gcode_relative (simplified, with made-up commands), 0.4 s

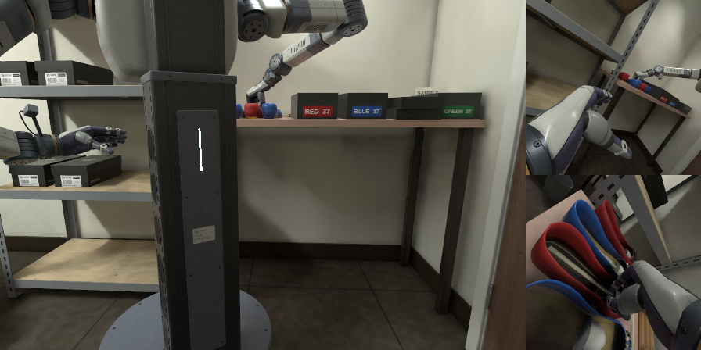R 437 -440 844, 26 -17 -95, 66 75 5, 0, tips 15 36 124, 16 55 125, 7 45 63, -10 42 56, -22 42 51. L 237 123 764, -30 -93 -23, -87 36 -34, 96, tips 15 12 123, 21 -106 124, 4 -106 125, -13 -107 122, -28 -104 102. Base. Camera -727 171 854, 85 -47 -21, -49 -87 0

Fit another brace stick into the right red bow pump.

T1 G91 G1 X0.0 Y-0.2 Z5.7 A0.0 B0.0 C0.0 S7.7
T1 M100 (thumb) -0.1 -2.6 -0.1
T1 M100 (index) 0.1 3.5 -0.4
